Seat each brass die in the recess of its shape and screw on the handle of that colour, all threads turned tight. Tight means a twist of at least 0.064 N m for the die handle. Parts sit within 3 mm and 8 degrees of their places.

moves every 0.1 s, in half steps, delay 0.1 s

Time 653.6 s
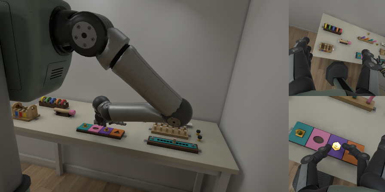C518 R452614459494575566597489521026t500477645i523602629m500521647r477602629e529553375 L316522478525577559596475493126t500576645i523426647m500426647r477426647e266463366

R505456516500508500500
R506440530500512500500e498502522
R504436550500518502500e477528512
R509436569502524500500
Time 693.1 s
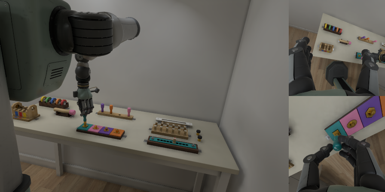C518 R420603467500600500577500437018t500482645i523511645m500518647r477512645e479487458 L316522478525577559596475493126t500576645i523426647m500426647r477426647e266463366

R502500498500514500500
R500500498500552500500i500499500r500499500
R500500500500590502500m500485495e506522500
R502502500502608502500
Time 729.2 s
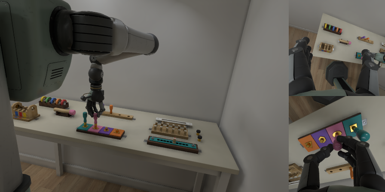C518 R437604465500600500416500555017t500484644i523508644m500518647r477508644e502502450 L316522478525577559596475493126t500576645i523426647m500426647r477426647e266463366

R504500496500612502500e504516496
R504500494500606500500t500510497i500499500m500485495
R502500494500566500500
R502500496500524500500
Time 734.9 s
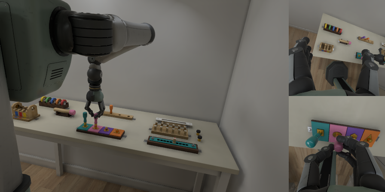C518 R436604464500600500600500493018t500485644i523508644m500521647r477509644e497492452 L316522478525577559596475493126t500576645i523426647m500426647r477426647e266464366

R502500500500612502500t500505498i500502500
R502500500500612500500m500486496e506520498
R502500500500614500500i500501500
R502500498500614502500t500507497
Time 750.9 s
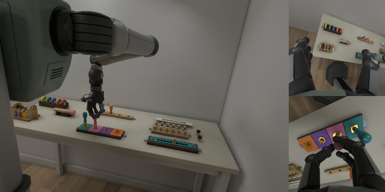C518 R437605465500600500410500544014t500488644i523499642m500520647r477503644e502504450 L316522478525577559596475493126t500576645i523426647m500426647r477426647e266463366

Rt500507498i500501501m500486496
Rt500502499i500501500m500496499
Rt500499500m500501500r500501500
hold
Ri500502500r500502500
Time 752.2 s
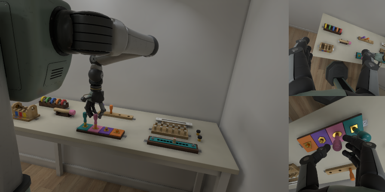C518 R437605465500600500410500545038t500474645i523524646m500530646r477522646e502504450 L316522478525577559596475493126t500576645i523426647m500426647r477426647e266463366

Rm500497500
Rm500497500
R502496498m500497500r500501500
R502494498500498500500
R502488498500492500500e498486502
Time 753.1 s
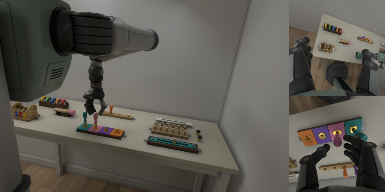C518 R437600466500600500403500525034t500473645i523525646m500525646r477525646e502498450 L316522478525577559596475493126t500576645i523426647m500426647r477426647e266464366

R496480550500440500500e481478509
R495498574500440500500e465488515
R493508592500438500500e454492521
R493514596500438500500
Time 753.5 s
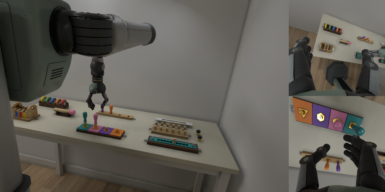C518 R436597479500600500402500481034t500473645i523525646m500525646r477525646e498492452 L316522478525577559596475493126t500576645i523426647m500426647r477426647e266463366

R493514596502440500500
R493516596502438500500
R493514594502440498500
R493514592502440498500
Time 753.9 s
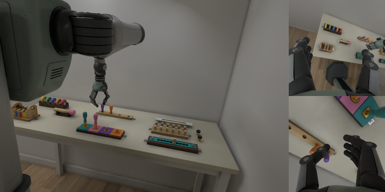C518 R434600500500600499420499439034t500473645i523525646m500525646r477525646e485492457 L316522478525577559596475493126t500576645i523426647m500426647r477426647e266463366

R494514588502440500500
R494514584502438500500
R497514574502442500500e415544508
R498510550502456500500e436548501
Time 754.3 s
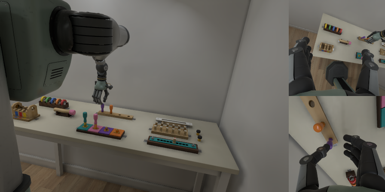C518 R432604519500600499455499411034t500473645i523525646m500525646r477525646e467496460 L316522478525577559597475493126t500576645i523426647m500426647r477426647e266463366

R502508530502472500500e452538501
R503502512502486500500e474520498
hold
hold
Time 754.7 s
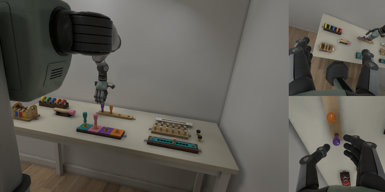C518 R431606525500600499472499404034t500473645i523525646m500525646r477525646e457503461 L316522478525577559596475493126t500576645i523426647m500426647r477426647e266463366

hold
R502504500
R502512502
R502522500
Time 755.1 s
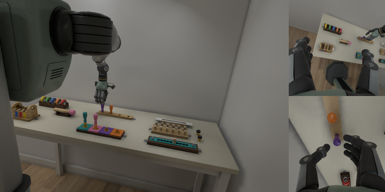C518 R431607526500600500472500404034t500473645i523525646m500525646r477525646e457504461 L316522478525577559596475493126t500576645i523426647m500426647r477426647e266464366

R504528500t500502500i500499500m500499500r500499500
R504524498t500506500i500496500m500495500r500496500
R502518496t500509500i500492500m500492500r500492500
Ri500490500m500489500r500490500
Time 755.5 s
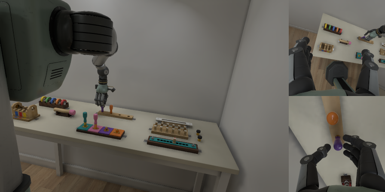C518 R431612526500600500472499404029t500476645i523523646m500523646r477523646e454509460 L316522478525577559596475493126t500576645i523426647m500426647r477426647e266464366

Ri500496500m500495500r500496500
Rt500501500i500496500m500501500r500496500
Rt500503499i500501500m500498499r500501500
Rt500506498i500499500m500495499r500499500
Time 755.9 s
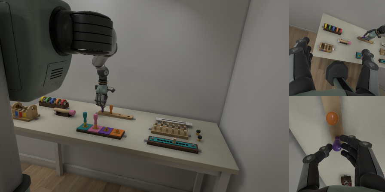C518 R431613526500600500472500404022t500480646i523516646m500520647r477516646e453510460 L316522478525577559596475493126t500576645i523426647m500426647r477426647e266464366

Rt500508497i500498499m500493498r500498499
hold
Ri500497499m500492498r500497499
hold
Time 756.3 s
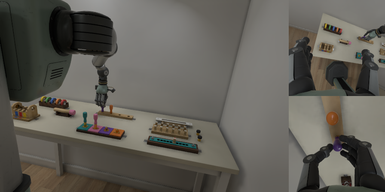C518 R431613526500600500472499404019t500482645i523514646m500520647r477515646e453510460 L316522478525577559596475493126t500576645i523426647m500426647r477426647e266464366

R504498496r500499500
hold
hold
hold
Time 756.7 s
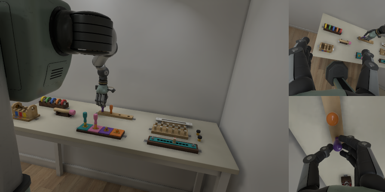C518 R432613526500600500472499404019t500482645i523513645m500520647r477514645e453510460 L316522478525577559596475493126t500576645i523426647m500426647r477426647e266464366

R502490496
R502480494
R502468494
R503458490500498500500
R508454478500490500500
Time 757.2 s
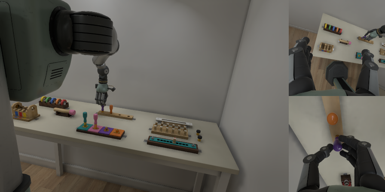C518 R432609526500600500472500404019t500482644i523513645m500520647r477514645e456506460 L316522478525577559596475493126t500576645i523426647m500426647r477426647e266464366

R511458465500482500500
R518462449500474500500
R521468437500466500500
R521478431500464500500
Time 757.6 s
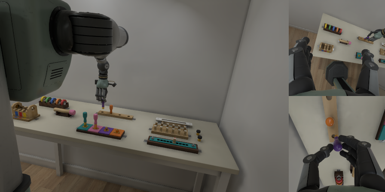C518 R434601520500600500484500401019t500483644i523513645m500520647r477514645e468496460 L316522478525577559596475493126t500576645i523426647m500426647r477426647e266464366

R519488429500464500500m500491497
R519494429498464500500
R521498427498464500500
R523500427500466500500e547476481
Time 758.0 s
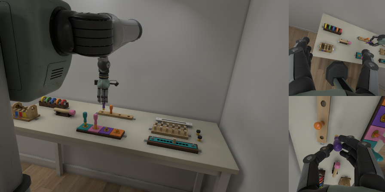C518 R438597505500600500511500401019t500483644i523513645m500520647r477514645e483488457 L316522478525577559596475493126t500576645i523426647m500426647r477426647e266464366

R523500427500466500500
R523498427498464500500
R521500429498464500500
R521502427500464500500
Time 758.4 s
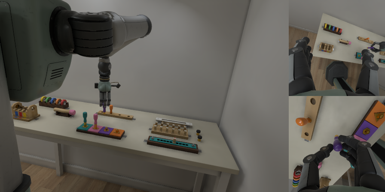C518 R443597490500600500537500407019t500483644i523513645m500520647r477514645e493483453 L316522478525577559596475493126t500576645i523426647m500426647r477426647e266464366

R523506425500466500500
R523508425498468500500e544508479
R523512431498470500500e548530479
R518512447500478500500e539536483
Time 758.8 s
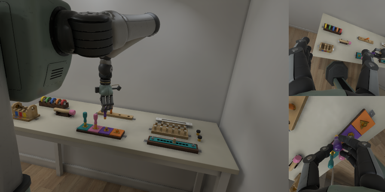C518 R448598474500600500560500420019t500483644i523513645m500520647r477514645e502482448 L316522478525577559596475493126t500576645i523426647m500426647r477426647e266464366

R513508463500486500500e525522488
R505504482
hold
R500498498
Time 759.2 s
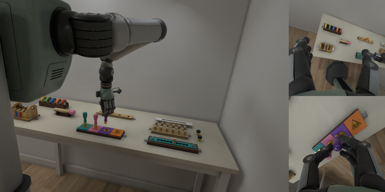C518 R450600466500600500569500427019t500483644i523513645m500520647r477514645e509487445 L316522478525577559596475493126t500576645i523426647m500426647r477426647e266464366

hold
Rt500505499m500490496
R502500498500498500500
R504500496
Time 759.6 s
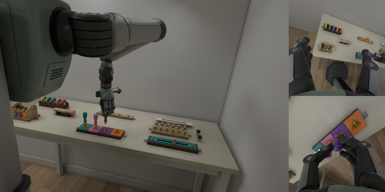C518 R450600466500600500569500427019t500483644i523513645m500519647r477514645e509487445 L316522478525577559596475493126t500576645i523426647m500426647r477426647e266464366

R507500492
R509500487
R512502479
R514504477
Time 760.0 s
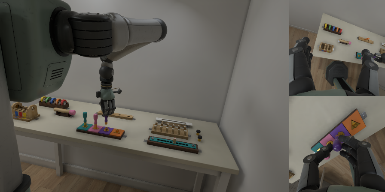C518 R451601465500600500569500428019t500482645i523513645m500519647r477514645e509487445 L316522478525577559596475493126t500576645i523426647m500426647r477426647e266464366

R511506481
R507508486
R501510492
R498510496
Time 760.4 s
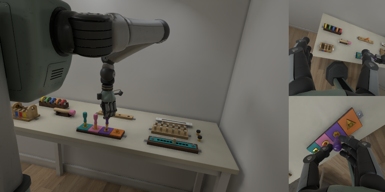C518 R453602461500600500569500428019t500482645i523513645m500519647r477514645e512488443 L316522478525577559596475493126t500576645i523426647m500426647r477426647e266464366

R498508498
R498506496
R500506496
hold
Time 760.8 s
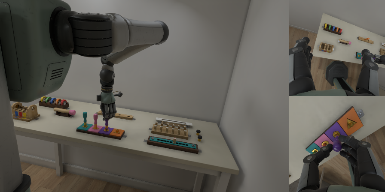C518 R452604461500600500569500428019t500482645i523513645m500519646r477514645e511489444 L316522478525577559596475493126t500576645i523426647m500426647r477426647e266464366

hold
hold
R500500498
R498496496
R498494496
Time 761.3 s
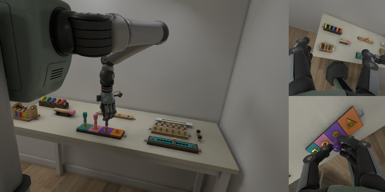C518 R452604461500600500569500428019t500482645i523513645m500518646r477514645e511490444 L316522478525577559596475493126t500576645i523426647m500426647r477426647e266464366

R498494496
hold
hold
R502498498
